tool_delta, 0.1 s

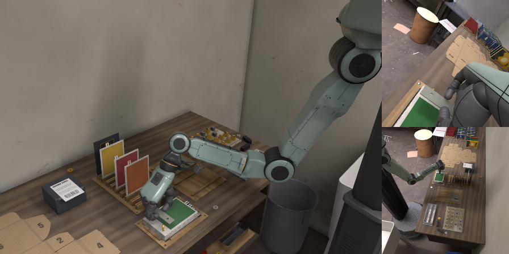R -79 835 893, 5 100 5, -68 7 -73, 8, tips 22 36 129, 24 73 130, 8 53 81, -13 50 72. Base. Camera 899, 2 48 88, 100 -3 0

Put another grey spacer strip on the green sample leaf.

R501515501503499500492t500502499i501496498m500499500r500500500
